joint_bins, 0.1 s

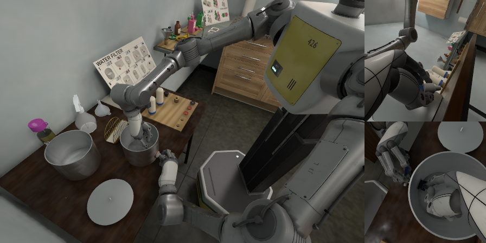R joints 65 15 -65 63 83 -86 5, 605 2 100, -60 -34 -73, 35 71 -61, 0, tips 27 86 101, 31 119 131, 5 43 70, -11 40 63. L joints 44 42 -100 67 26 66 -3, 558 97 43, 32 -81 -49, 34 58 -74, 14, tips 16 -36 134, 26 -67 135, 7 -64 135, -11 -47 60. Torso joints 784. Base. Camera 572 485 710, -13 -67 -73, -99 10 9

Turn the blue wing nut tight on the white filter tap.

128 127 128 127 128 128 128 0 128 128 128 128 128 128 128 128 128 128 128 128 129 131 128 134 126 120 125 1 128 128 128 128 128 128 128 128 128 128 128 128 128 128 128 128
